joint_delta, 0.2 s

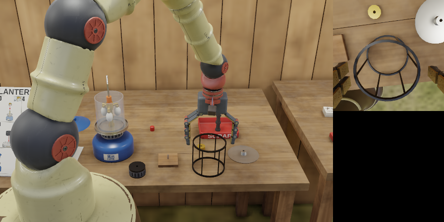R joints 37 28 31 86 0 35 -35, 505 -363 103, 0 0 -100, -4 -100 0, 132. Torso joints 247. Base. Camera -600 -268 825, 88 4 -48, 4 -100 -1

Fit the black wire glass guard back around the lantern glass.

R500500502501500496500500
